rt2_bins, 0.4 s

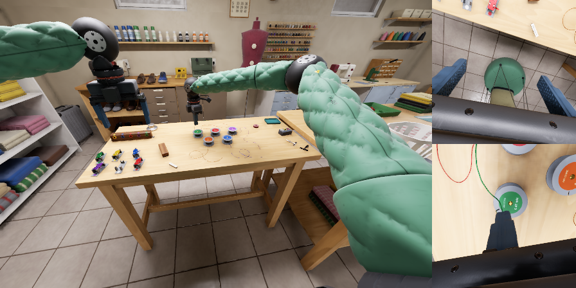R 935 -90 84, 0 0 -100, -97 -24 0, 0. L 623 155 271, 0 0 -100, 0 -100 0, 110. Camera 150 -19 480, 79 -20 -58, -24 -97 0

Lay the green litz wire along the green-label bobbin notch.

0 120 131 127 129 127 109 255 128 128 128 128 128 128 0
